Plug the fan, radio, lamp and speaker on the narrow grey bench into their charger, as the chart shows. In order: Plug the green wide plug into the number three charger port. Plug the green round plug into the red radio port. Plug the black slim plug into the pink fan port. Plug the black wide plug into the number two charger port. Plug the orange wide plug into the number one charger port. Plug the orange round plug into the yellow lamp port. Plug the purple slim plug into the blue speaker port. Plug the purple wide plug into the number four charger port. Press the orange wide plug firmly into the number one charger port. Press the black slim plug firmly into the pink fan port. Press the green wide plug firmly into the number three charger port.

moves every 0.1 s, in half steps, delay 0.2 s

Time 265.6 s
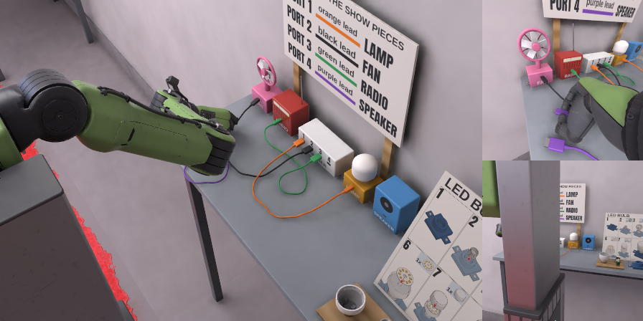C548 R464780534509587549598500481001t518534606i520557608m506543571r490541563e465718453

R482488487498518500500m500500497r500500497
R490494491498510500500m500500497r500501497
hold
Rm500500497r500501497
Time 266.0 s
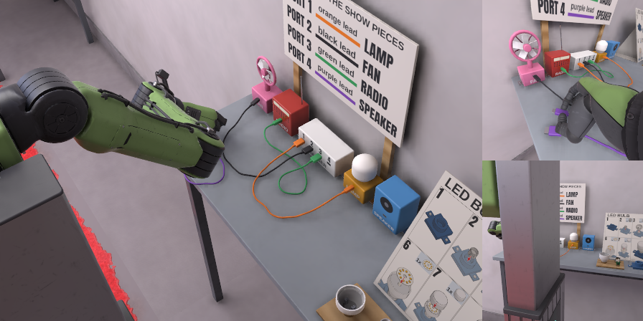C548 R459777531515588545594501467001t518535606i520558609m506543568r490541560e461721454

hold
hold
R498484488504496497500t501509495m500501498r500501499
R496468474505492495500
R493452461507488493500
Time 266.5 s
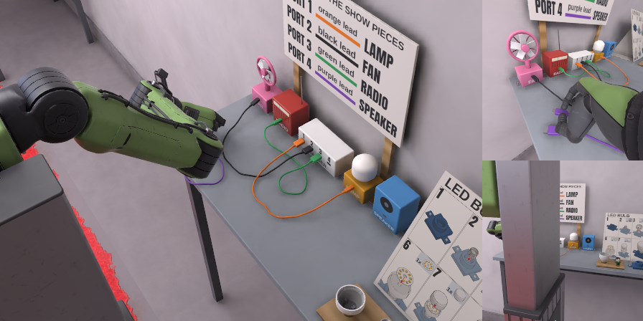C548 R458777530515588545594501467001t518535606i520558609m506543564r490542556e462721454

R492444451509486492500
R489448437507486493500
R488460429501486496500
R489474423500488498500
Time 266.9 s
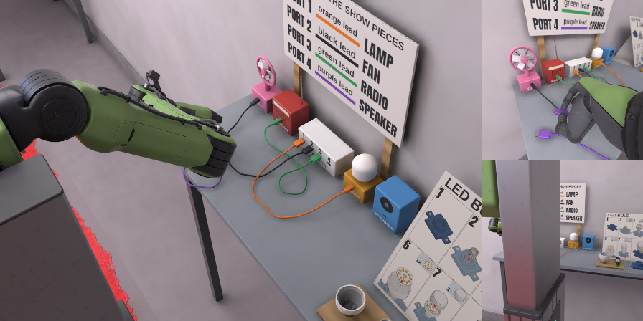C548 R457766521515585551597497476001t518535606i520558609m506544563r490543556e473713448

R489482421496490501500
R491488435496494501500
R492492455496496501500
R496498476
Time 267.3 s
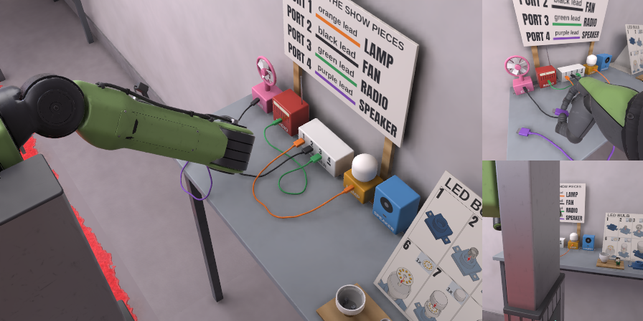C548 R454760505512585552599496484001t518535606i520558609m506544563r490543556e480706442

hold
hold
hold
hold
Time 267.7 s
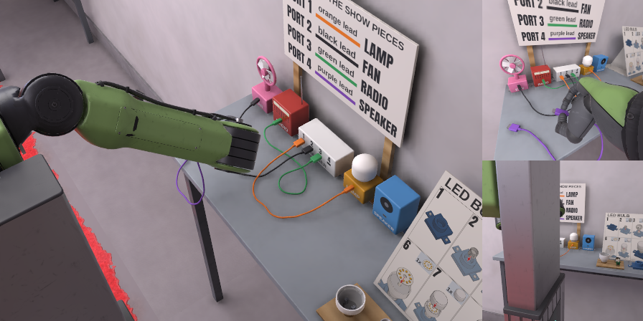C548 R454760501511585551599496485001t518535606i520558609m506544563r490543556e481705440

B500500496
B500500487
B500500476
B500500465
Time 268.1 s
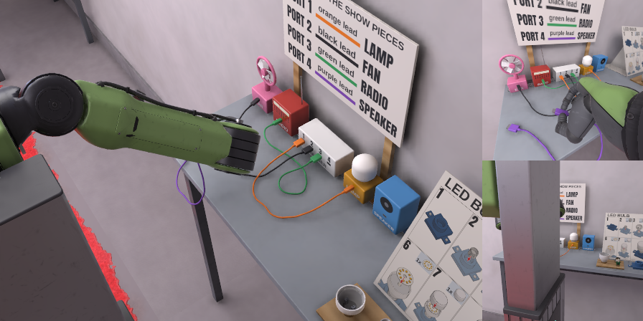C548 R455760500512585551599496484001t518535606i520558609m506544563r490543556e482705439

R502500498 B500500455
B500500445
R499500498 B500500437
B500500432
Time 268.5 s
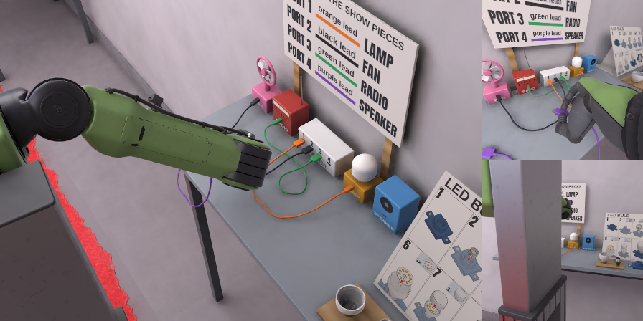C548 R469760490518585549596496471001t518535606i520558609m506544563r490543556e488705426

R499500498 B500500427
B500500423
B500500420
B500500420
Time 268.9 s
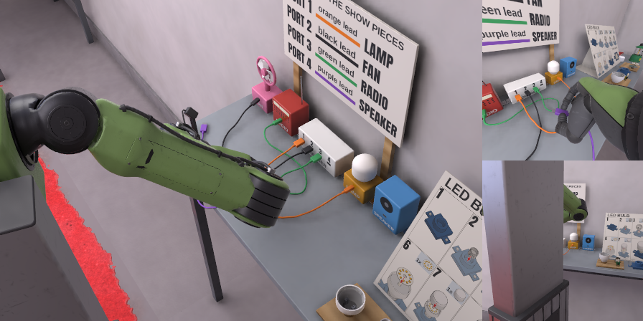C548 R489760469528585544587496451001t518535606i520558609m506544563r490543556e494705403

B500500422
B500500425
B500500430
B500500436
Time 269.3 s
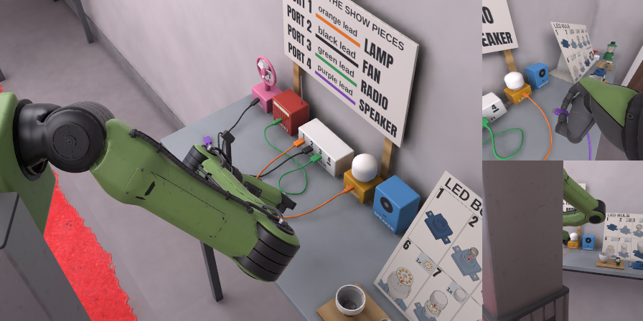C548 R506760443537585536573496432001t518535606i520558609m506544563r490543556e495705377

B500500443
B500500453
B500500463
B500500472
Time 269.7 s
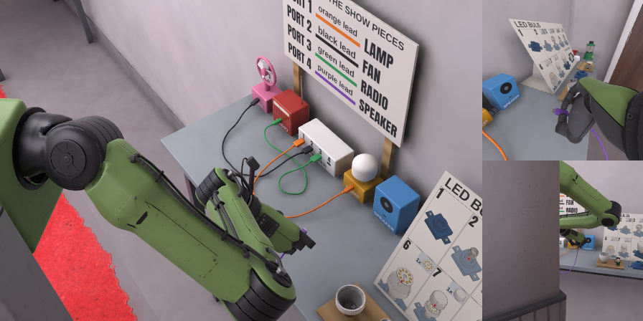C548 R513760421543585529561496421001t518535606i520558609m506544563r490543556e491705359

R500498503 B500500483
R499498504
hold
hold
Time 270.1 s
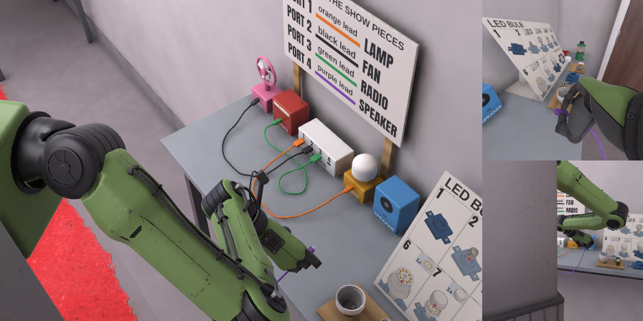C548 R515760414545585527556496417001t518535606i520558609m506544563r490543556e490705353

hold
hold
hold
hold
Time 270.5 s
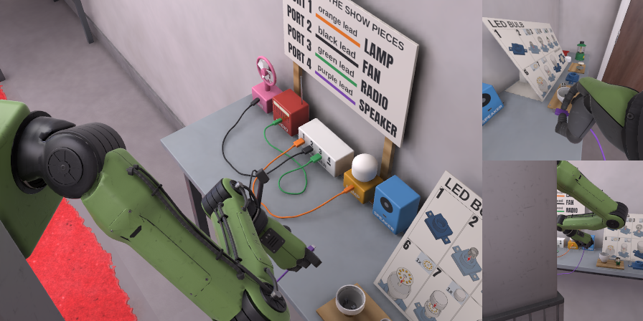C548 R515760415545585526556496417001t518535606i520558609m506544563r490543556e490705353

hold
hold
hold
hold
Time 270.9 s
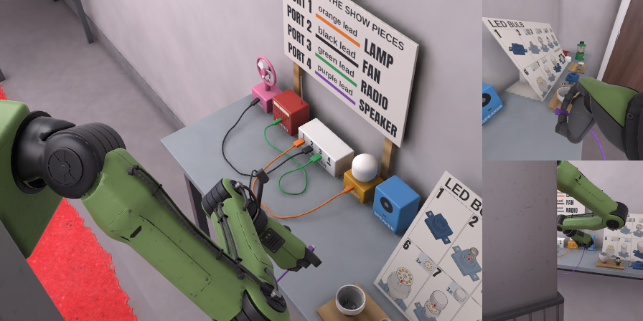C548 R515760415545585526556496417001t518535606i520558609m506544563r490543556e490705353

hold
hold
hold
hold
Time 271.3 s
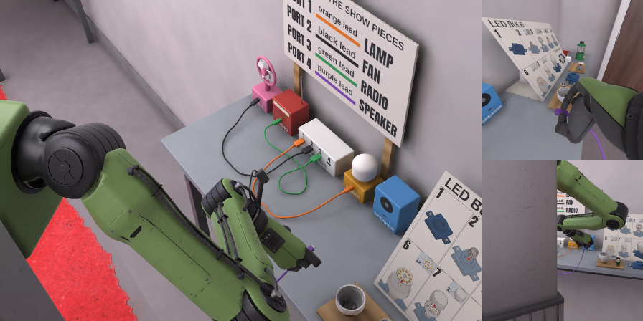C548 R515760415545585526556496417001t518535606i520558609m506544563r490543556e490705353

hold
R520508518500502500500
R542518535498504499500t502514492i502485490m500500501
R563528551497506501500t502520488i503480486
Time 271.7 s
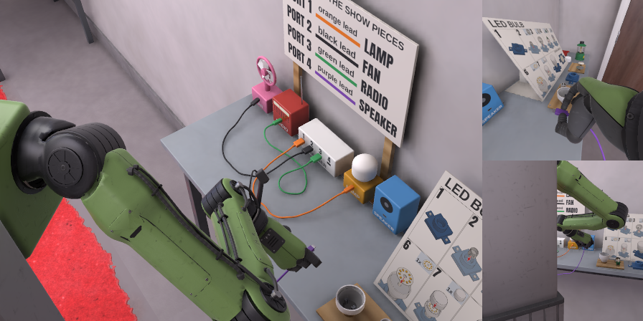C548 R517760416545585526556496417001t518535606i520558609m506544563r490543556e489706354

R573534560498508503500t503521487i504480485m500501500
R580534564498510506500i505479485
R578532563497512508500
R576532559498510511500
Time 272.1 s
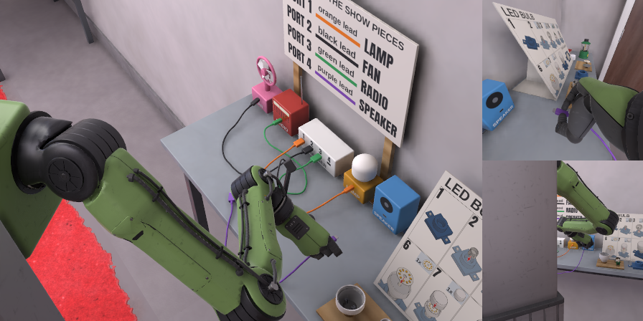C548 R532767428544587522551496414002t518535606i518558609m506545563r490543556e488716368

R571532556500508512500
R555532541502504508500
R537528524504500505500
R520516510503500502500
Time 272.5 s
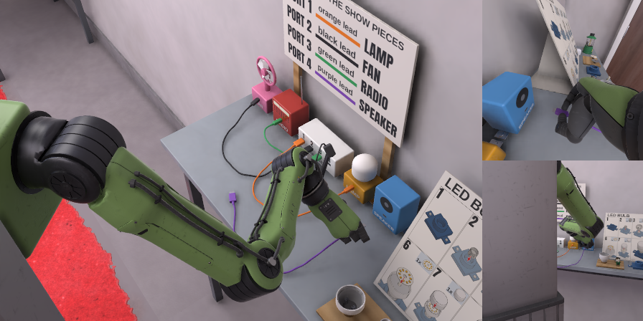C548 R546775439538591519545499411002t518535606i518558609m506545563r490543556e488721386

hold
hold
hold
hold
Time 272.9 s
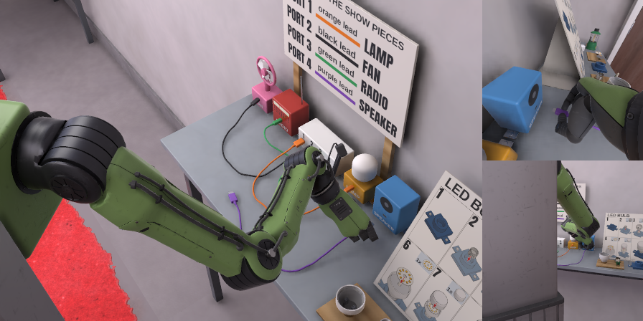C548 R549777440537591520545501411002t518535606i518558609m506545563r490543556e488721388

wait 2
R520502510501488498500
R536504521503480499500
R533502519503486499500
R518500512
